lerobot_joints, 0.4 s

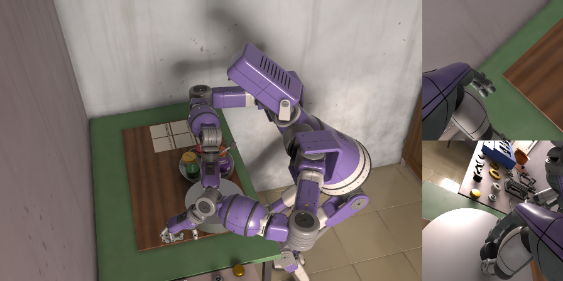R joints 123 15 -82 109 80 -63 21, 413 143 119, 0 0 -100, 25 97 0, 24, tips 15 26 124, 23 65 126, 4 66 125, -10 41 59. L joints 128 71 -89 107 76 -62 30, 560 302 116, 0 0 -100, -99 17 0, 79, tips 15 1 125, 24 -93 126, 6 -94 126, -10 -40 66. Torso joints 327. Base. Camera 572 1262 1396, -10 -74 -67, -98 18 -5
{"right_j1.pos": 122.8, "right_j2.pos": 15.4, "right_j3.pos": -81.6, "right_j4.pos": 109.1, "right_j5.pos": 80.0, "right_j6.pos": -63.1, "right_j7.pos": 20.6, "right_grip.pos": 25, "right_thumb_x.pos": 15.0, "right_thumb_y.pos": 26.3, "right_thumb_z.pos": 124.1, "right_index_x.pos": 23.4, "right_index_y.pos": 65.4, "right_index_z.pos": 125.7, "right_middle_x.pos": 4.1, "right_middle_y.pos": 65.7, "right_middle_z.pos": 125.2, "right_ring_x.pos": -10.3, "right_ring_y.pos": 41.2, "right_ring_z.pos": 58.6, "left_j1.pos": 128.5, "left_j2.pos": 71.3, "left_j3.pos": -89.1, "left_j4.pos": 107.0, "left_j5.pos": 76.2, "left_j6.pos": -62.4, "left_j7.pos": 29.5, "left_grip.pos": 82, "left_thumb_x.pos": 14.6, "left_thumb_y.pos": 0.5, "left_thumb_z.pos": 124.6, "left_index_x.pos": 24.0, "left_index_y.pos": -93.2, "left_index_z.pos": 125.5, "left_middle_x.pos": 6.2, "left_middle_y.pos": -94.0, "left_middle_z.pos": 125.7, "left_ring_x.pos": -10.2, "left_ring_y.pos": -40.1, "left_ring_z.pos": 65.9, "t1.pos": 326.9, "forward.pos": 0.0, "left.pos": 0.0, "turn_left.pos": 0.0}

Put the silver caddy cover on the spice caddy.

{"right_j1.pos": 126.7, "right_j2.pos": 26.5, "right_j3.pos": -76.2, "right_j4.pos": 115.7, "right_j5.pos": 89.8, "right_j6.pos": -66.8, "right_j7.pos": 16.2, "right_grip.pos": 10, "right_thumb_x.pos": 19.2, "right_thumb_y.pos": 64.8, "right_thumb_z.pos": 107.0, "right_index_x.pos": 20.6, "right_index_y.pos": 44.6, "right_index_z.pos": 118.3, "right_middle_x.pos": 4.9, "right_middle_y.pos": 45.8, "right_middle_z.pos": 116.2, "right_ring_x.pos": -10.3, "right_ring_y.pos": 42.1, "right_ring_z.pos": 56.8, "left_j1.pos": 128.3, "left_j2.pos": 71.2, "left_j3.pos": -89.2, "left_j4.pos": 107.0, "left_j5.pos": 76.1, "left_j6.pos": -62.2, "left_j7.pos": 29.6, "left_grip.pos": 83, "left_thumb_x.pos": 14.7, "left_thumb_y.pos": 1.0, "left_thumb_z.pos": 124.6, "left_index_x.pos": 24.0, "left_index_y.pos": -93.4, "left_index_z.pos": 125.5, "left_middle_x.pos": 6.1, "left_middle_y.pos": -94.1, "left_middle_z.pos": 125.8, "left_ring_x.pos": -10.2, "left_ring_y.pos": -40.0, "left_ring_z.pos": 65.5, "t1.pos": 328.5, "forward.pos": -0.1, "left.pos": -0.1, "turn_left.pos": 0.0}
